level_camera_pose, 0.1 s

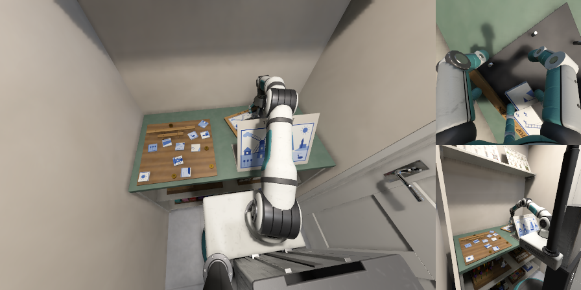R 310 741 795, 18 98 9, -88 20 -43, 116, tips 0 -65 147, 62 -20 146, 35 56 147, -35 57 146, -62 -20 146. Base. Head -8 56. Camera 778, 0 83 56, 100 0 0
R578685449518598509412520457116t500500500i500500500m500500500r500500500l500500500 B500500500 E500500

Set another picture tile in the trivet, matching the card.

R578685449517598513412520457117m501501500r501501500
